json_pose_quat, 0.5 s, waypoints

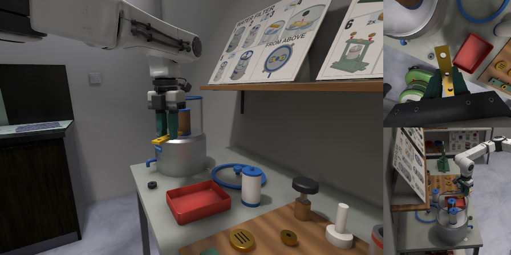R 741 -151 187, -1 0 -100, 50 -86 -1, 25. Camera 522 -630 321, 52 83 -22, 84 -53 -3
{"arm": {"position": [0.741, -0.151, 0.187], "rotation": [0.002, -0.965, -0.261, 0.002], "gripper": 0.025}}

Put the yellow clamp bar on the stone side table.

{"arm": {"position": [0.759, -0.138, 0.068], "rotation": [0.001, -0.996, -0.089, 0.000], "gripper": 0.000}}
